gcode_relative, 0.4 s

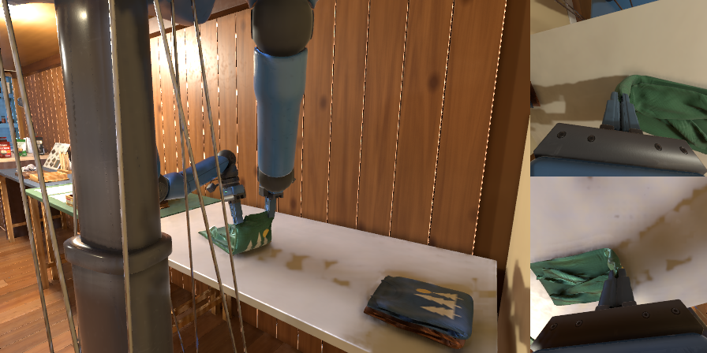R 550 7 141, 3 5 -100, -49 -87 -6, 4. L 431 81 140, -11 -28 -95, 47 83 -30, 6. Base. Camera -457 -439 482, 89 41 -17, 42 -91 0

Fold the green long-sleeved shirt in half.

T1 G91 G1 X0.1 Y0.5 Z-0.2 A0.0 B0.0 C0.0 S1.6
T2 G91 G1 X0.1 Y0.2 Z-0.5 A-0.1 B-0.1 C0.0 S7.4
M100 (base) 46.6 89.0 0.0
